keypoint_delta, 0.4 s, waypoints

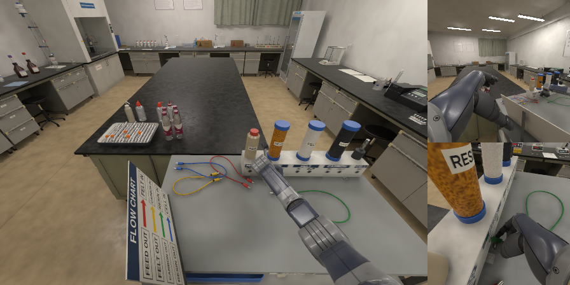R 287 657 585, -10 84 53, 99 14 -3, 1, tips 15 36 124, 16 60 125, 7 45 62, -10 43 55, -22 41 51. L -440 252 146, 71 61 35, 0 50 -86, 96, tips 15 12 123, 21 -106 124, 4 -106 125, -13 -107 122, -28 -104 102. Base. Head 0 38. Camera 704, 0 61 79, 100 0 0

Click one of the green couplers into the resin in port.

R492499513502500502493499503t505531485i507467483m500500501r500500500l501499501 L500500502500501500500501500
